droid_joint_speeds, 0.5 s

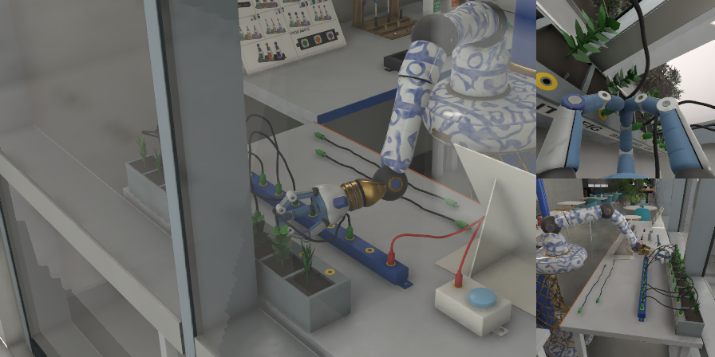R joints -23 71 -1 76 49 -58 37, 790 129 121, 94 -30 -14, -20 -85 49, 2, tips 0 -11 131, 2 4 135, -9 6 133. Torso joints 577. Base. Camera 1645 1354 1013, -50 -73 -47, -81 59 -5

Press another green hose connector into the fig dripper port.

[0.00, 0.00, 0.00, 0.00, 0.00, 0.00, 0.00, 1.00, 0.000, 0.005, -0.004, -0.008, -0.004, -0.006, 0.006, -0.005, -0.004, 0.000, 0.000, 0.000, 0.000]
